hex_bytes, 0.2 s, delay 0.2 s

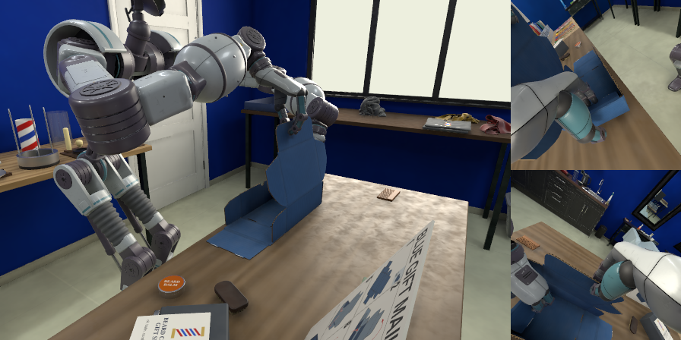R 101 185 894, 8 100 -5, 83 -10 -55, 0, tips 20 48 154, 27 66 155, 5 67 154. L 156 402 1031, 3 100 4, 54 -5 84, 65, tips 22 -19 154, 30 -102 154, 6 -107 155. Base. Camera 461, 0 33 94, 100 -1 0

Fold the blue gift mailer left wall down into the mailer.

7FA8707F387A7FF823FFF8008008008008008008008008008017F38677628077FF8798007CD80280081D7FF7FC822809800800800
